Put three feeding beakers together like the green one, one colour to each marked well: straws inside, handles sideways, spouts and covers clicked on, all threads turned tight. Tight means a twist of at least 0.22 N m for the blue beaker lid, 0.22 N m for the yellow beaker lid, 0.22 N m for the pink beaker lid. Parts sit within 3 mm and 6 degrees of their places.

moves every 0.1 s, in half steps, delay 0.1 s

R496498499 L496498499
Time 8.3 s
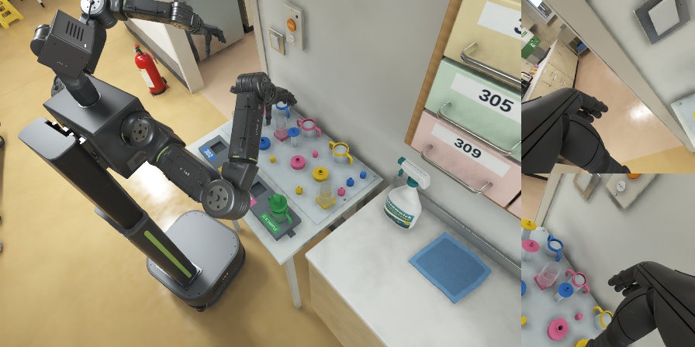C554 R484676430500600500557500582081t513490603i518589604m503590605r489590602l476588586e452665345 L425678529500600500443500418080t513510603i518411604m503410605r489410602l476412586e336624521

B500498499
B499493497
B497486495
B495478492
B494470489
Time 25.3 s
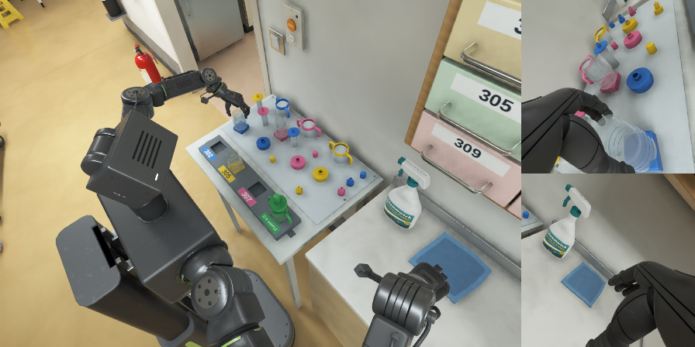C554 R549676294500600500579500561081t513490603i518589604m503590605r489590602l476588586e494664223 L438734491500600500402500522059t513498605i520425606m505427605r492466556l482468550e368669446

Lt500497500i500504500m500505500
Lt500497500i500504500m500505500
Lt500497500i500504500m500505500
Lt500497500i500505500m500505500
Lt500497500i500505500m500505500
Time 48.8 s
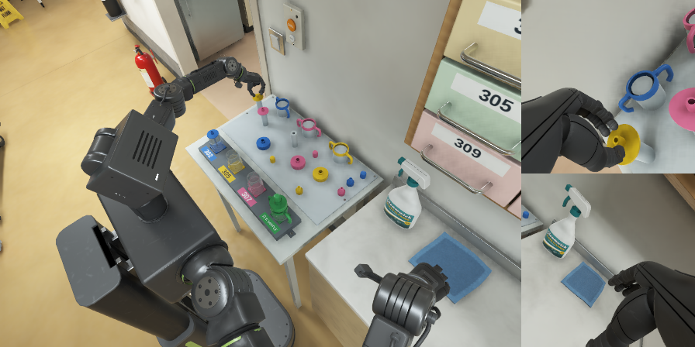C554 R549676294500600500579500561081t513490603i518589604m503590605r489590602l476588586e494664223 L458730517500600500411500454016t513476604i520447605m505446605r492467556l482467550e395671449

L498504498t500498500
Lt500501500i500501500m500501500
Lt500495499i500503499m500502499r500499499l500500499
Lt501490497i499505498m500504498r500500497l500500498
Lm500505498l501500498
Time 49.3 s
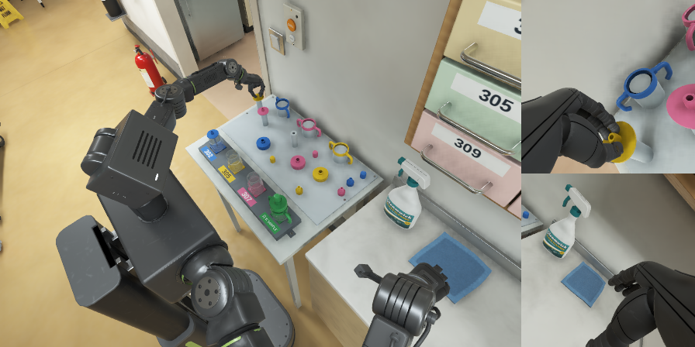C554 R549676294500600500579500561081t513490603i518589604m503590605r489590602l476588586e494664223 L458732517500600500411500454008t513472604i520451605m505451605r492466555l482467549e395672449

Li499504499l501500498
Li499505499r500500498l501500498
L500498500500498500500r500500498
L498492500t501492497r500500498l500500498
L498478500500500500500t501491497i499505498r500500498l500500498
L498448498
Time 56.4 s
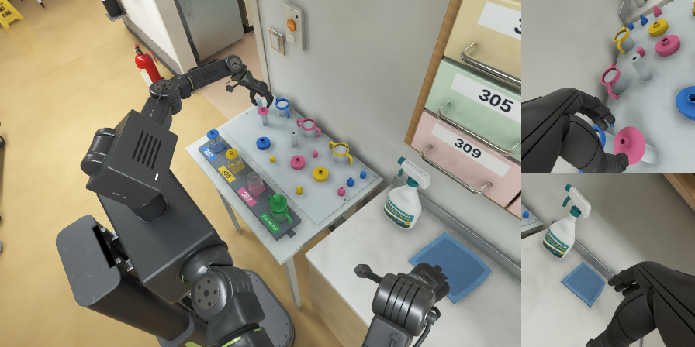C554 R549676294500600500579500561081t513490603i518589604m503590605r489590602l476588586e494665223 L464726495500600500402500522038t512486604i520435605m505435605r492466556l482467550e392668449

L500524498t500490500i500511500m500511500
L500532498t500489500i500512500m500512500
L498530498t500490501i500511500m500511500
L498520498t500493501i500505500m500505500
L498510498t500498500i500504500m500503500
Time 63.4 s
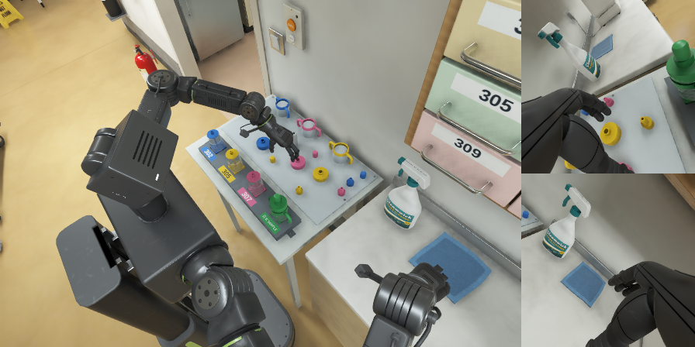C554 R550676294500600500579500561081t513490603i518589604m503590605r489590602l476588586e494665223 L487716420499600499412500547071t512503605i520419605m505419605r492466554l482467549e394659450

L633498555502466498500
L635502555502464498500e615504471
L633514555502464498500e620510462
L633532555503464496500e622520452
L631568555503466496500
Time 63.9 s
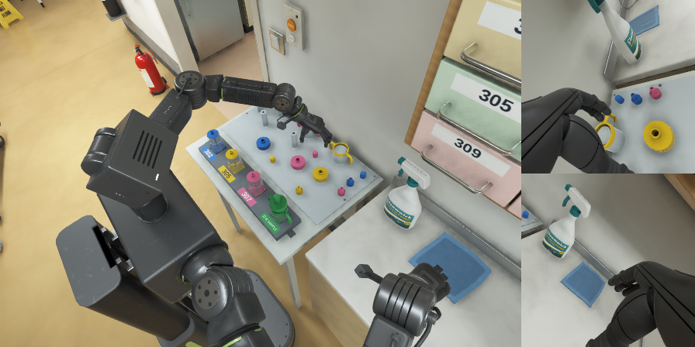C554 R550676294500600500579500561081t513490603i518589604m503590605r489590602l476588586e494665223 L514717431499600499403499525071t512503605i520419605m505419605r492466556l482467550e417660445

L625596554503468496500
L600596543502474498500
L568578530502480498500
L534546516
hold
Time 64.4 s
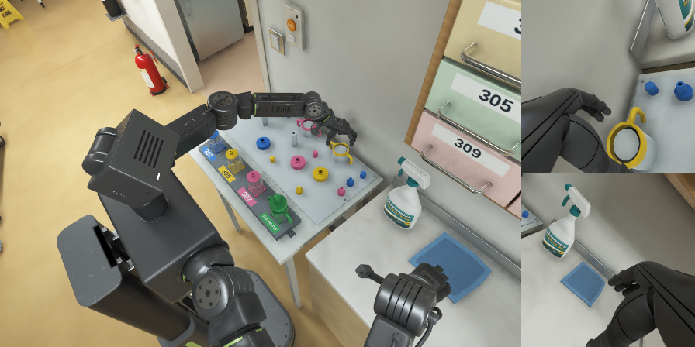C554 R550677294500600500579500561081t513490603i518589604m503590605r489590602l476588586e494665223 L536732440499600499400499506071t512503605i520419605m505419605r492466556l482467550e441671431

hold
L498502502
hold
hold
hold
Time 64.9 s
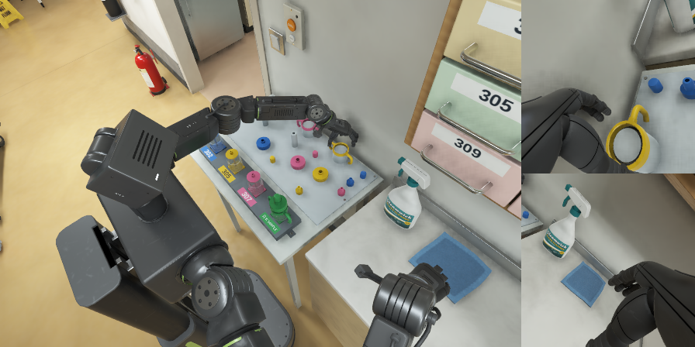C554 R550676294500600500579500561081t513490603i518589604m503590605r489590602l476588586e494665223 L537734440500600500400500505071t512503605i520419605m505419605r492466556l482467550e443673428

hold
hold
L494498501
hold
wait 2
L496508497
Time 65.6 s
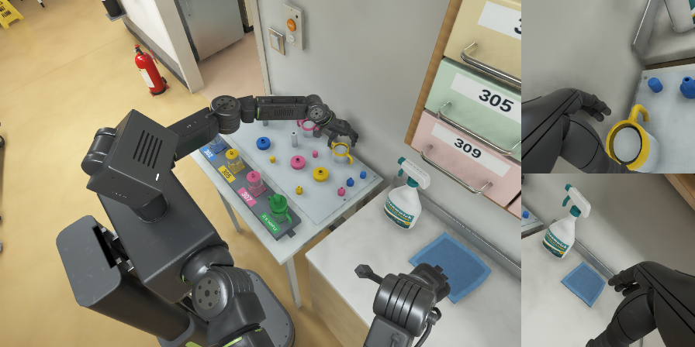C554 R550676294500600500579500561081t513490603i518589604m503590605r489590602l476588586e494665223 L537734440500600500400500505071t512503605i520419605m505419605r492466556l482467550e443673428

L496518497
L496526497
L496528497
L496522497
L496516499
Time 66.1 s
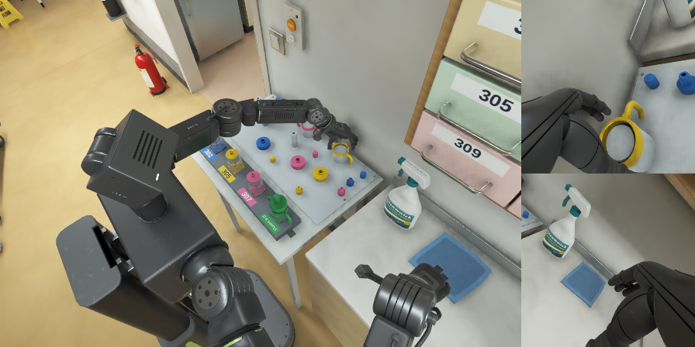C554 R550676294500600500579500561081t513490603i518589604m503590605r489590602l476588586e494665223 L537739440500600500400500505071t512503605i520419605m505419605r492466556l482467550e443675427

hold
L496504499
hold
hold
hold
Lt500498500i500503500m500503500
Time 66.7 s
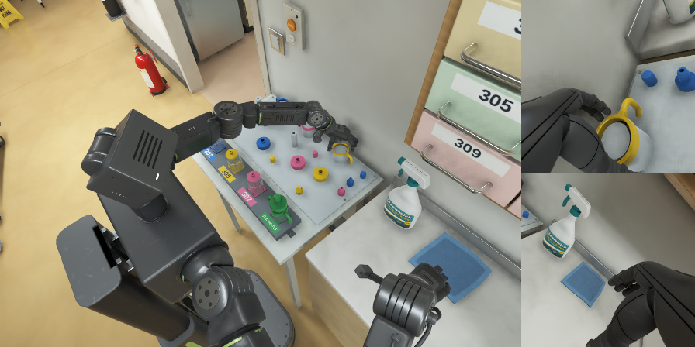C554 R550676294500600500579500561081t513490603i518589604m503590605r489590602l476588586e494665223 L537741440500600500400500505071t512503605i520419605m505419605r492466556l482467550e444677426

Lt500496500i500505500m500505500
Li500505500m500505500
Lt500496500i500505500m500505500
Lt500496500i500505500m500505500
Lt500496500i500505500m500505500
Lt500496500i500505500m500505500
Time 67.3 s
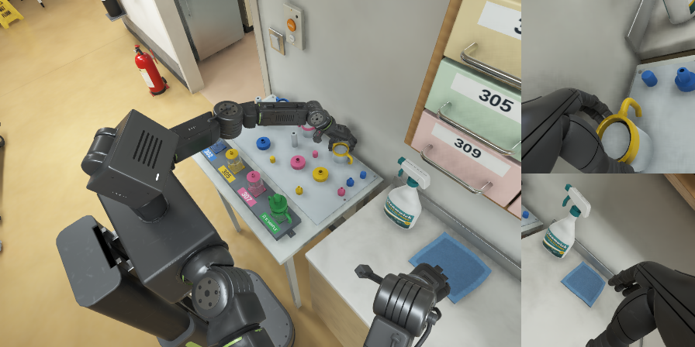C554 R550676294500600500579500561081t513490603i518589604m503590605r489590602l476588586e494665223 L537741440500600500400500505058t512497605i520427605m505426605r492466556l482467550e444677426

L496496499t500501500i500505500m500505500
L496484499t500497500i500502500m500501500
L492464501t501486500i500505500m500504500r500500498l500500499
L478426500t501476499i499508500m500507499l500500498e471448540
L456392499t501475497i499510499m500510498r500500497e441424563
L417372496i499513499m500512498l501500498e405404583
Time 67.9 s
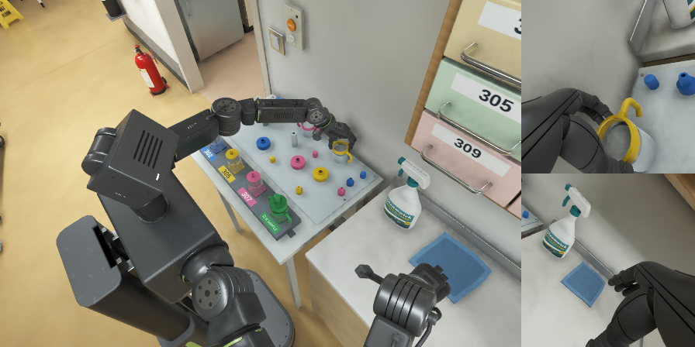C554 R550677294500600500579500561081t513490603i518589604m503590605r489590602l476588586e494665223 L536736440500600500400500505053t513495605i520429605m505429605r492466554l482467549e442674429

L379376494r500500498l501499498e370404583
L353406493r500500498
L341442491r500500498l500500498
L339474491
L339490491r499500498l500500498
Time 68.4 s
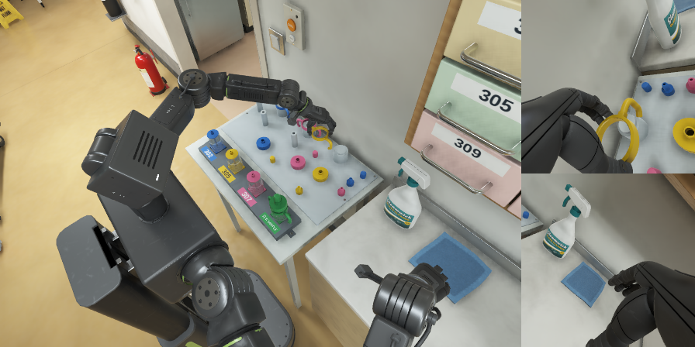C554 R549676294500600501579500561081t513490603i518589604m503590605r489590602l476588586e494665223 L514715439501600501400501505052t512494605i520430605m505429605r492466551l483466546e418657445

L339498491e346490521
L339500491t502477498r500500498l500499498
L339500491
L341500491
L341500491r500499499l500499499
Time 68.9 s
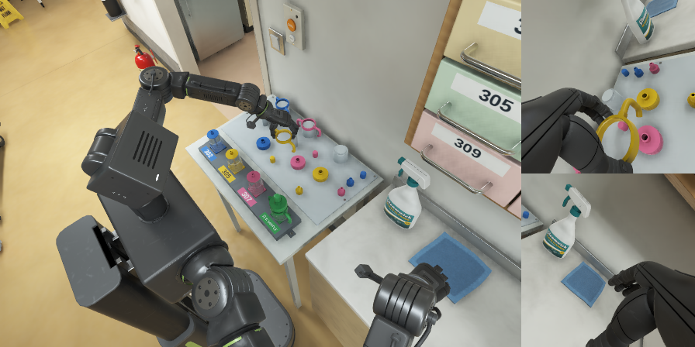C554 R549676294500600500579500561081t513490603i518589604m503590605r489590602l476588586e494665223 L483714438501600501400501505052t512495605i520430605m505429605r492466549l482466544e386655449

L341500491
L342500489
L344502490
L360512490t502476497r499499499
L382524492
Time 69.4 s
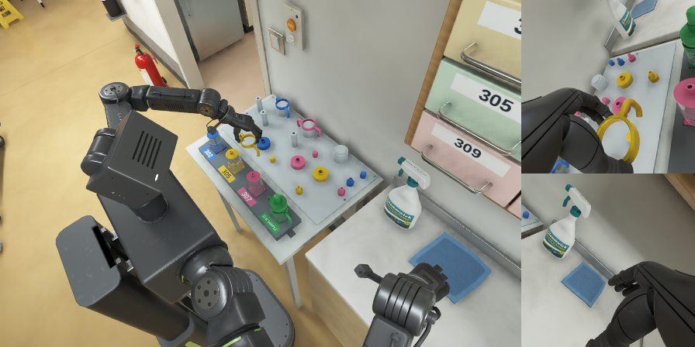C554 R549676294500600500579500561081t513490603i518589604m503590605r489590602l476588586e494665223 L451714436501600500400501505052t512495605i520430605m505429605r492465548l482465543e354660440

L422538495
L456544499
L482534499
hold
hold
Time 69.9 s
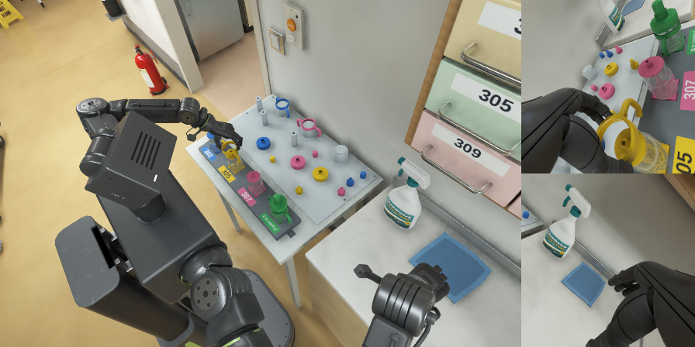C554 R549676294500600500579500561081t513490603i518589604m503590605r489590602l476588586e494665223 L435720435500600500400500505052t513495605i520430605m505429605r491465547l482465543e340663430

hold
hold
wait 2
L500500500
L502500500
hold
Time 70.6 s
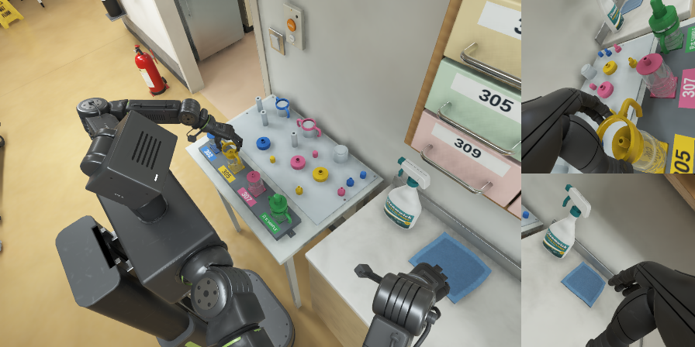C554 R549676294500600500579500561081t513490603i518589604m503590605r489590602l476588586e494665223 L435721435500600500400500505052t513495605i520430605m505429605r491465547l482465543e340663430

hold
hold
hold
L499518496
L501538494500498500500
L501560496
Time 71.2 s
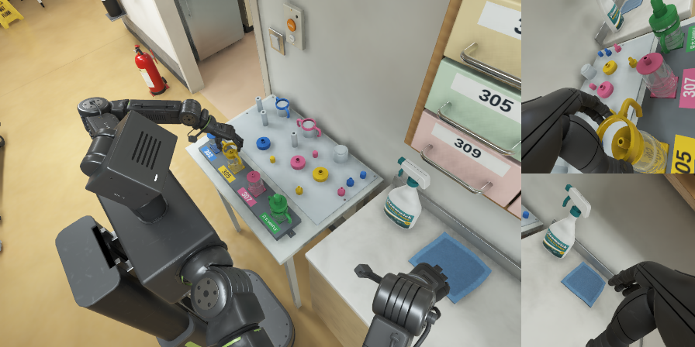C554 R549676294500600500579500561081t513490603i518589604m503590605r489590602l476588586e494665223 L436722435500600500400500505052t513495605i520430605m505429605r491465547l482465543e341663430

L500570498
L498562500
L498544500
L498524498
L498512498
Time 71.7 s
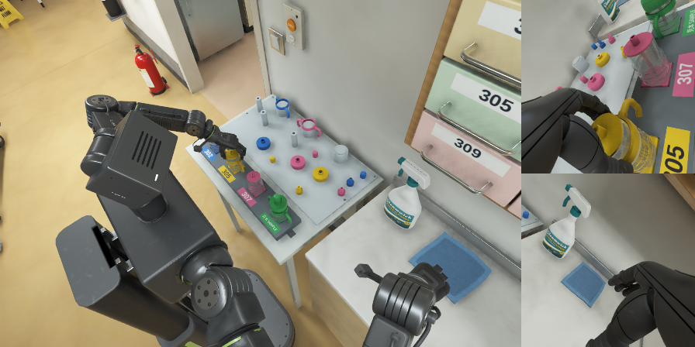C554 R549676294500600500579500561081t513490603i518589604m503590605r489590602l476588586e494665223 L436734435500600500400500504052t513495605i520430605m505429605r491465547l482465543e344663433

L498506498
hold
hold
hold
L498500500
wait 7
Lt501483499i499508499m500508498
Lt500495500i500502500m500502500
L498502500t500501500i500499500m500499500
L498500500t500501500i500499500m500499500
L498488500500492500500t500501500i500498500m500498500
L498468500500482500500t500502500i500497500m500498500
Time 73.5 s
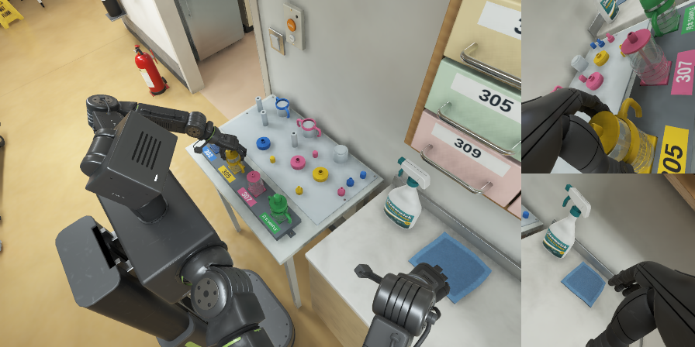C554 R549676294500600500579500561081t513490603i518589604m503590605r489590602l476588586e494665223 L436735435500600500400500504056t513497605i520428605m505428605r491465547l482465543e345663434

L500430500500460498500t500506500i500493500m500493500r500500501l500500501
L503400507500440500500t500507500i500492500m500492500r500501503l500501503
L517400531500424500500t500503500r501502504l501503504
L536420561500418500500r500501505l500501503
L557452593500414498500
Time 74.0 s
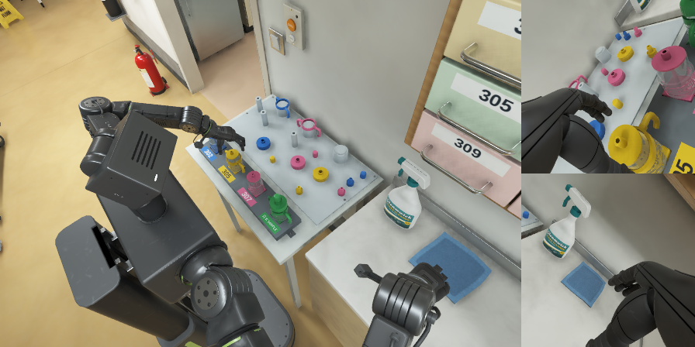C554 R549676294500600500579500561081t513490603i518589604m503590605r489590602l476588586e494665223 L437722436500600500403499476071t513504605i520420605m505420605r491466550l482466545e341662431

L574476616500414498500r500501503l500500501
L582492628502414498500r500500502l500500501
Re500498500 L583496630502418500500r500500502l500500501e629482563
L583498630502434500500l500500501e625484552
L583498630502454500500r500500501l501500501e617486540
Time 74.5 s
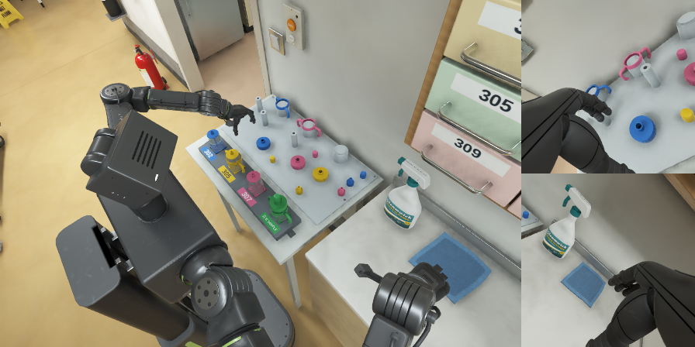C554 R549676294500600500579500561081t513490603i518589604m503590605r489590602l476588586e494665223 L451716458500600499433499425070t513502605i520419605m505419605r492467554l481467547e360660443

L583498632502474498500l501500501e611492529
L581502631l500500501e610496523
L581512631l500500501e613502515
L581530631e624512511
L581566629e640532499
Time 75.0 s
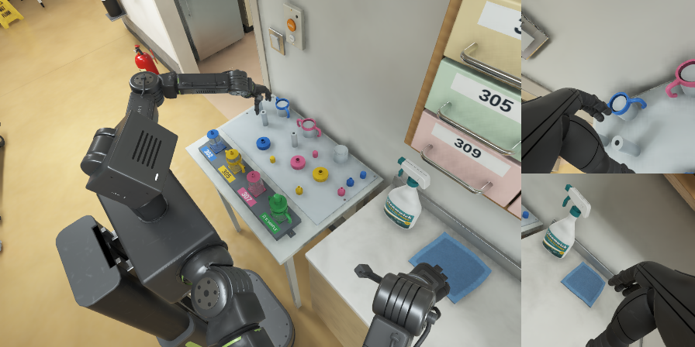C554 R549676294500600500579500561081t513490603i518589604m503590605r489590602l476588586e494665223 L468716485500600499451499413070t513502605i520419605m505419605r492467555l482467549e383658449

L579594623
L562594598l500500501
L543576570
L522544538
L507522517
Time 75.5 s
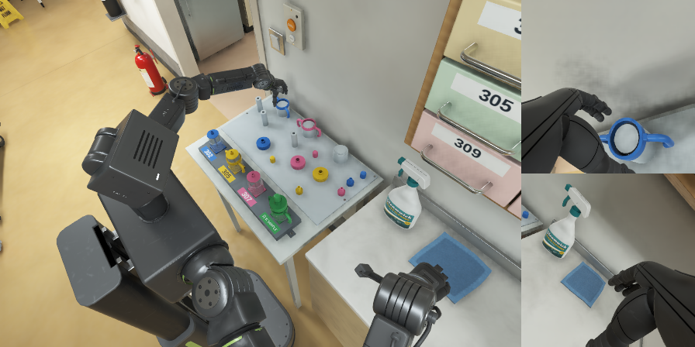C554 R550677294500600500579500561081t513490603i518589604m503590605r489590602l476588586e494665223 L483731507500600498450498413070t513502605i520419605m505419605r492467555l482467550e410667447

Ll501501500
hold
hold
hold
L498510500
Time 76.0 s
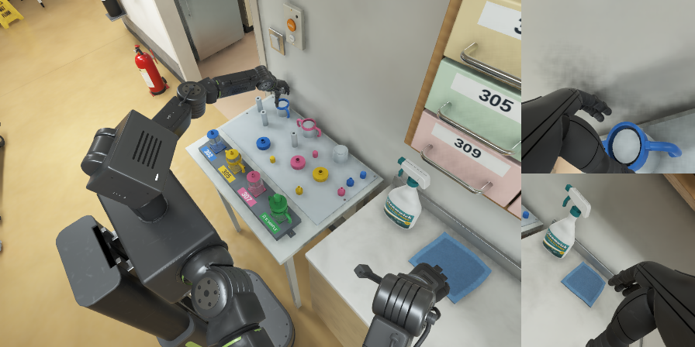C554 R549676294500600500579500561081t513490603i518589604m503590605r489590602l476588586e494665223 L484734510500600500450500413070t513502605i520419605m505419605r492467555l482467550e414670446

L496522499
L496530499
L496532497
L498524500
L498518500
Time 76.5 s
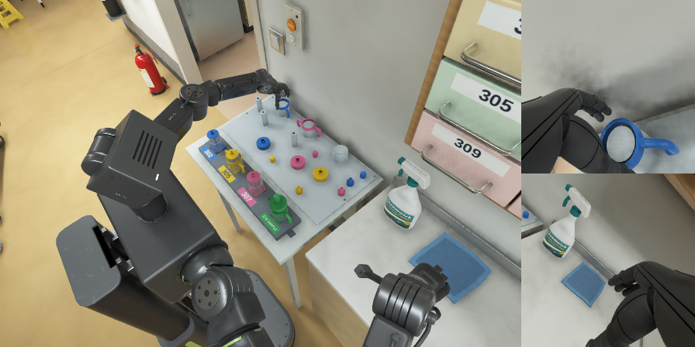C554 R549676294500600500579500561081t513490603i518589604m503590605r489590602l476588586e494665223 L484738510500600500450500413070t513502605i520419605m505419605r492467555l482468550e415672445

hold
hold
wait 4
L496498497
hold
hold
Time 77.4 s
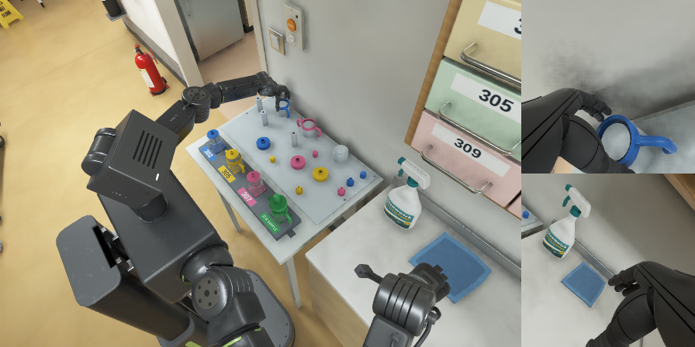C554 R549676294500600500579500561081t513490603i518589604m503590605r489590602l476588586e494665223 L484741510500600500450500413070t513502605i520419605m505419605r492467555l482468550e416674444

hold
Lt500498500i499502500m500503500
Lt500496500i499505500m500505500
L498498498502500502500t500496500m500505500
Lt500496500i500505500m500505500
Lt500496500i500505500m500505500
